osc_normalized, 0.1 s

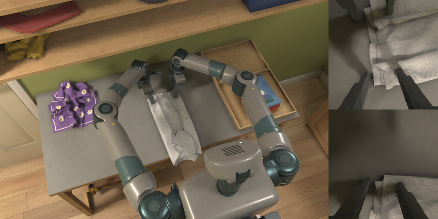R 724 -63 817, -9 12 -99, -100 2 9, 57. L 724 73 817, -10 -15 -98, -99 2 10, 57. Base. Camera -108 260 2191, 47 -15 -87, -31 -95 -1

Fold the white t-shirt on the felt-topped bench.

[-0.004, 0.000, -0.006, -0.006, -0.007, -0.007, 0.11, 0.001, -0.003, -0.006, 0.001, -0.006, 0.000, 0.11, 0.000, 0.000, 0.000]
